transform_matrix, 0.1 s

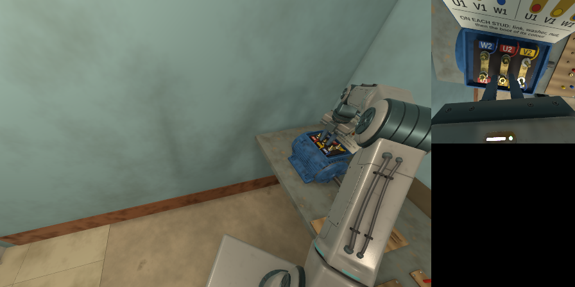R 680 -76 209, 0 0 -100, -63 -77 0, 22. Base. Camera -3 180 749, 64 26 -73, 38 -92 0
matrix: 0.773 -0.634 0.000 0.680 -0.634 -0.773 -0.002 -0.076 0.001 0.001 -1.000 0.209; gripper: 0.022
base: 0.000 0.000 0.000

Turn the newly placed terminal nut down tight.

matrix: 0.991 -0.136 0.001 0.679 -0.136 -0.991 -0.001 -0.075 0.001 0.001 -1.000 0.208
